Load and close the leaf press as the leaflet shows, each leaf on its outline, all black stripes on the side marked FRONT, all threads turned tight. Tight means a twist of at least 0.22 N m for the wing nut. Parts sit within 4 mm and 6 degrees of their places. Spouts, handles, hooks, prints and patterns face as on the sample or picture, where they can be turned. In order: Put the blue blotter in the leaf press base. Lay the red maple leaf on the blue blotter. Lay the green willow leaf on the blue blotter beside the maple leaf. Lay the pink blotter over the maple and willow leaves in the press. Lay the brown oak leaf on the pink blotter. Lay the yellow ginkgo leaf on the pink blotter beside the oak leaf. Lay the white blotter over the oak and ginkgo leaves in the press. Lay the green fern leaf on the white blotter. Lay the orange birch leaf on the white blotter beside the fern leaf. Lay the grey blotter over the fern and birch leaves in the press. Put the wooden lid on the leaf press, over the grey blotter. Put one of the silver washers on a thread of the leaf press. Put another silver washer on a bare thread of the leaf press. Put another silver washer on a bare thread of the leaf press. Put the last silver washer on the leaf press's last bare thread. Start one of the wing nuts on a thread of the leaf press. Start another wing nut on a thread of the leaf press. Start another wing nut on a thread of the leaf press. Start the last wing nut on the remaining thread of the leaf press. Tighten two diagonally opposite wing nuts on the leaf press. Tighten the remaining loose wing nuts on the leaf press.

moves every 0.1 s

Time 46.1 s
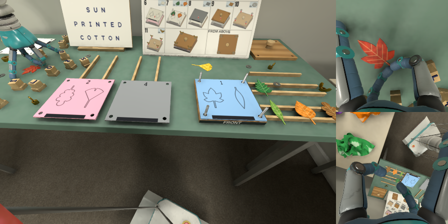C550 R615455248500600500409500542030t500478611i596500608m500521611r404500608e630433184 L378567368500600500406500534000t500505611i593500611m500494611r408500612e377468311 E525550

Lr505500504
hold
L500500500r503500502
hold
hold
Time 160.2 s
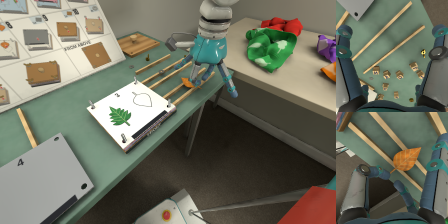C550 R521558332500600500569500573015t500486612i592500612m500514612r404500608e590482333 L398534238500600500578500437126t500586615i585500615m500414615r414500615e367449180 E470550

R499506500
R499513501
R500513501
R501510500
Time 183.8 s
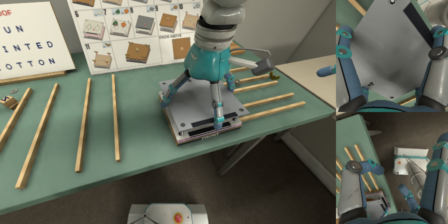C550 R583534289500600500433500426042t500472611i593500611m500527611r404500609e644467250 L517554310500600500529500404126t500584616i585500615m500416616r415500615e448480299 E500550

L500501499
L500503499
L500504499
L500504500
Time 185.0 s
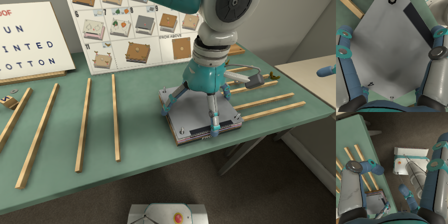C550 R583534289500600500433500426042t500472611i593500611m500527611r404500609e644467250 L517561310500600500529500404126t500584616i585500616m500416615r415500615e449484298 E500550

hold
L500500500
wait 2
Lt500498501i497499502m500503502r503499502
Lt500500501i499500501m500501501r501500501
Lt500501499i501500499m500499499r499500499
Lt500502498i502500498m500498498r498500498
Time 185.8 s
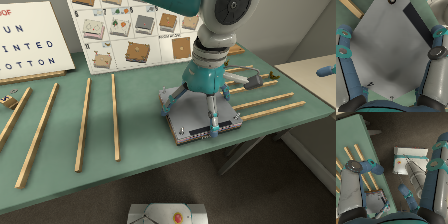C550 R583534289500600500433500426042t500472611i593500611m500527611r404500609e644467250 L517561310500600500529500404126t500585616i586500615m500414615r414500615e449485297 E500550

Lt500503497i503500497m500497498r496500497
Li503500498m500497498r497500498
Lt500503498i503500498
Lm500498499r498500499
Lt500502499
hold
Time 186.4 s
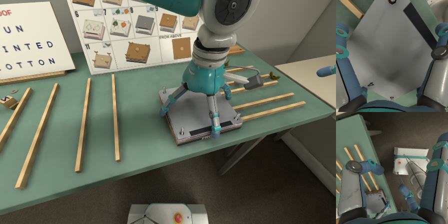C550 R583534289500600500433500426042t500472611i593500611m500527611r404500609e644467250 L517561310500600500529500404126t500590612i589500612m500410612r410500612e449485297 E500550

hold
L500497499
L500488499i501500500
L500476499
L499462499
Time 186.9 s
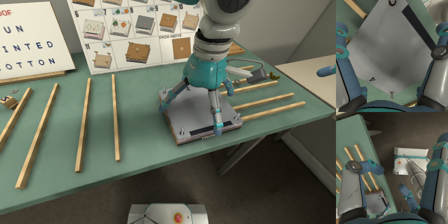C550 R583534289500600500433500426042t500472611i593500611m500527611r404500609e644467250 L517556310500600500529500404126t500590612i590500612m500410612r410500612e448482298 E500550

L494453498
L480453495
L464460492
L450475489
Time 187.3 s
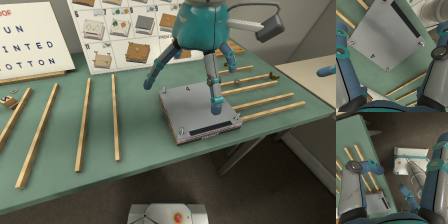C550 R583534289500600500433500426042t500472611i593500611m500527611r404500609e643467250 L509538308500600500529500404126t500590612i590500612m500410612r410500612e437470303 E500550

L442489487
L439498486
L440499486
L440499486
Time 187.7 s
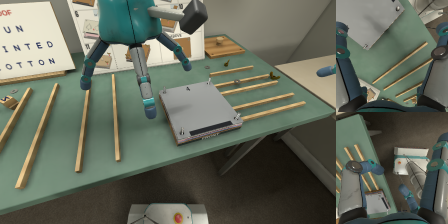C550 R583534289500600500433500426042t500472611i593500611m500527611r404500609e644467250 L483536303501600500529500404126t500590612i590500612m500410612r410500612e412467301 E500550

L439499486
L440499486
L441500487
L448502489
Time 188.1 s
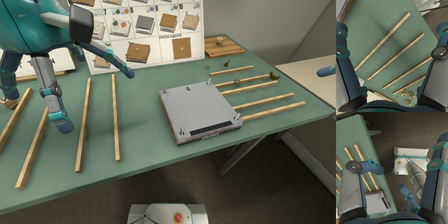C550 R583534289500600500433500426042t500472611i593500611m500527611r404500609e644467250 L457536297501600500529500404126t500590612i590500612m500410612r410500612e386464290 E500550

L458505490
L474510494
L489512497
L497508500
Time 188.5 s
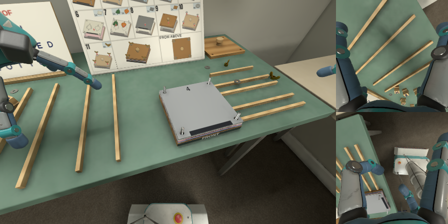C550 R584534289500600500433500426042t500472611i593500611m500527611r404500609e644467250 L445540294501600500529500404126t500590612i590500612m500410612r410500612e376464282 E500550

hold
hold
hold
B501500504
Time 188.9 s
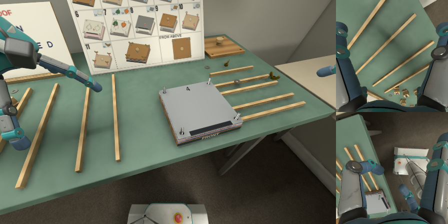C550 R583534289500600500433500426042t500472611i593500611m500527611r404500609e644467250 L445541294500600500529500404126t500590612i590500612m500410612r410500612e376465282 E500550

B506500514
B511500531
R499499501 L499499500 B516501547
B521502560
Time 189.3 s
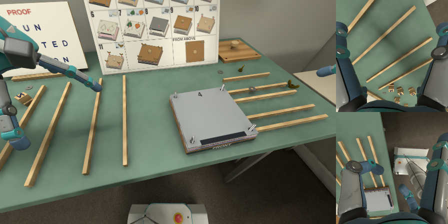C550 R583534289500600500433500426042t500472611i593500611m500527611r404500609e644467246 L444541294500600500529500404126t500590612i590500612m500410612r410500612e378465284 E500550

R499499501 B525503567
B526505568
B526506563
R500499500 B525508550
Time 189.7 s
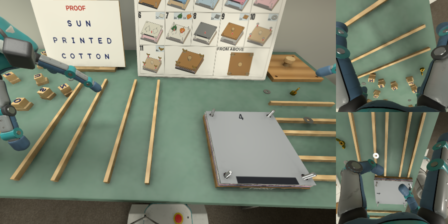C550 R583534289500600500433500426042t500472611i593500611m500527611r404500609e644467245 L444541294500600500529500404126t500590612i590500612m500410612r410500612e377465284 E500550

B522511534
B517512522
B511513509
R501498497 B505515496
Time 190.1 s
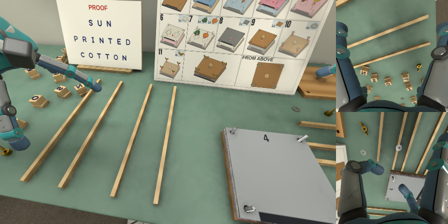C550 R583534289500600500433499426042t500472611i593500611m500527611r404500609e643467249 L445541294500600500529500404126t500590612i590500612m500410612r410500612e376465281 E500550

L501498497
hold
hold
hold
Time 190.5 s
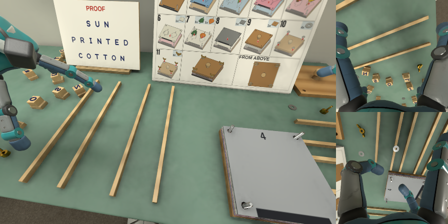C550 R583534289500600500433500426042t500472611i593500611m500527611r404500609e644467250 L445541294500600500529500404126t500590612i590500612m500410612r410500612e376465282 E500550

hold
hold
B500500500 E495500
E474500
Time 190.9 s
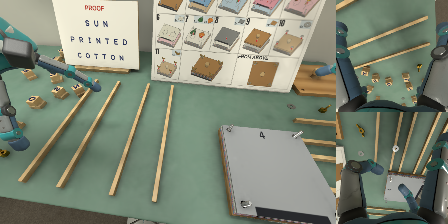C550 R583534290500600500434500425042t500472611i593500611m500527611r404500609e643467252 L444541294500600500530500405126t500590612i590500612m500410612r410500612e376465281 E499550

E447500
E427500
E428500
E450500
